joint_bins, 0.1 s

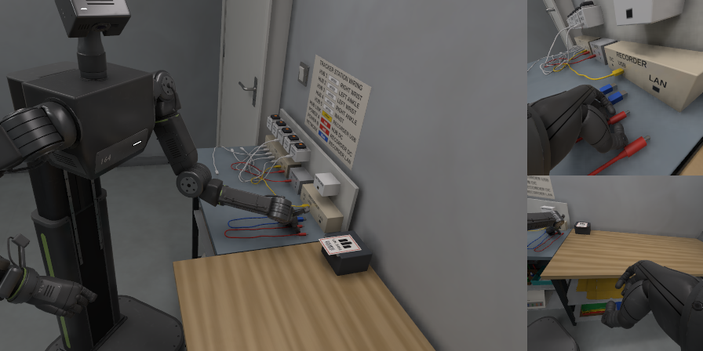R joints -53 41 45 131 95 -64 -9, 270 -318 180, -13 51 -85, 97 26 0, 14, tips 14 20 90, 14 58 91, 6 36 62, -8 34 55, -18 33 50. L joints 22 -1 12 67 -51 -78 124, 533 393 -2, 43 24 -87, 49 -87 0, 10, tips 15 -23 90, 14 -55 91, 5 -36 62, -8 -34 55, -18 -33 50. Torso joints 781. Base. Camera 802 -715 843, -31 81 -49, 91 41 10

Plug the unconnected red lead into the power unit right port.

128 128 128 128 128 128 128 45 128 128 128 128 128 128 128 128 128 128 128 128 128 128 128 128 128 128 128 128 128 128 29 128 127 128 128 129 128 128 128 128 128 128 128 128 128 128 128 128 128 128
